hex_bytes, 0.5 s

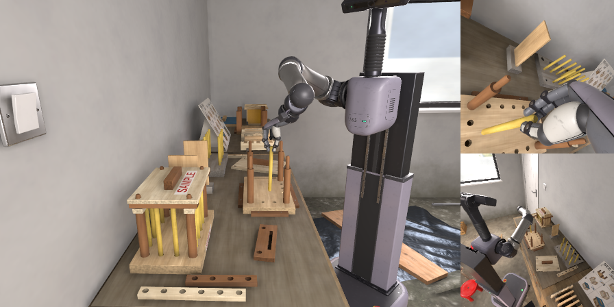R 128 260 936, 0 100 1, -68 -1 73, 5, tips 13 29 104, 20 47 105, 5 48 105, -8 34 53. Base. Camera 483, -1 28 96, 100 2 0

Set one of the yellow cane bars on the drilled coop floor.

80E7A190E81280F81FFFF800800800800800800800800800800800800800800800
